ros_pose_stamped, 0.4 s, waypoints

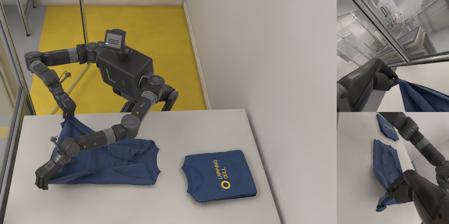R 456 -45 977, 10 0 -99, 3 100 0, 0, tips 13 41 125, 22 51 126, 3 52 126, -13 47 121, -27 49 109. L 825 132 963, 37 -5 -93, -91 20 -38, 0, tips 13 -39 125, 22 -51 126, 4 -51 126, -13 -47 122, -28 -49 109. Base. Camera 1249 968 2465, -57 -31 -76, -55 83 8
right_pose: {position: {x: 0.4563, y: -0.0451, z: 0.9769}, orientation: {x: 0.015, y: 0.999, z: 0.001, w: 0.052}}
right_gripper: {position: 0.0000}
right_thumb: {thumb_x: 0.0129, thumb_y: 0.0409, thumb_z: 0.1246}
right_index: {index_x: 0.0221, index_y: 0.0510, index_z: 0.1259}
right_middle: {middle_x: 0.0032, middle_y: 0.0515, middle_z: 0.1261}
right_ring: {ring_x: -0.0128, ring_y: 0.0471, ring_z: 0.1212}
right_little: {little_x: -0.0272, little_y: 0.0485, little_z: 0.1091}
left_pose: {position: {x: 0.8245, y: 0.1315, z: 0.9633}, orientation: {x: -0.618, y: 0.762, z: -0.140, w: 0.131}}
left_gripper: {position: 0.0000}
left_thumb: {thumb_x: 0.0134, thumb_y: -0.0393, thumb_z: 0.1251}
left_index: {index_x: 0.0221, index_y: -0.0510, index_z: 0.1259}
left_middle: {middle_x: 0.0039, middle_y: -0.0506, middle_z: 0.1261}
left_ring: {ring_x: -0.0127, ring_y: -0.0473, ring_z: 0.1218}
left_little: {little_x: -0.0276, little_y: -0.0491, little_z: 0.1091}
base: {forward: 0.0000, left: 0.0000, turn_left: 0.000}

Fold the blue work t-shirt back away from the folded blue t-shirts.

right_pose: {position: {x: 0.4485, y: -0.0478, z: 0.9769}, orientation: {x: 0.017, y: 0.999, z: 0.001, w: 0.051}}
right_thumb: {thumb_x: 0.0195, thumb_y: 0.0760, thumb_z: 0.1062}
right_index: {index_x: 0.0187, index_y: 0.0309, index_z: 0.1161}
right_middle: {middle_x: 0.0048, middle_y: 0.0411, middle_z: 0.1208}
right_ring: {ring_x: -0.0127, ring_y: 0.0474, ring_z: 0.1216}
right_little: {little_x: -0.0271, little_y: 0.0485, little_z: 0.1091}
left_pose: {position: {x: 0.8262, y: 0.1326, z: 0.9633}, orientation: {x: -0.618, y: 0.762, z: -0.141, w: 0.134}}
left_thumb: {thumb_x: 0.0168, thumb_y: -0.0587, thumb_z: 0.1179}
left_index: {index_x: 0.0202, index_y: -0.0401, index_z: 0.1219}
left_middle: {middle_x: 0.0042, middle_y: -0.0448, middle_z: 0.1231}
left_ring: {ring_x: -0.0126, ring_y: -0.0481, ring_z: 0.1218}
left_little: {little_x: -0.0277, little_y: -0.0498, little_z: 0.1091}
